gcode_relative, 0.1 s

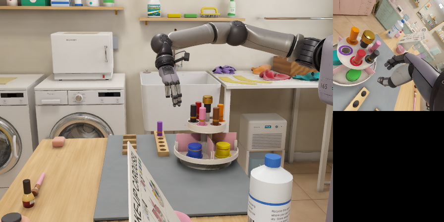R 592 -165 207, -11 0 -99, 18 98 -2, 32, tips 13 17 105, 20 62 105, 6 61 105, -8 34 55. Base. Camera 1023 927 486, -33 -91 -26, -94 34 1

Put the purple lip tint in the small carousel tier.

G91 G1 X2.5 Y-20.8 Z-8.1 A-0.4 B-2.7 C1.1 S32.1
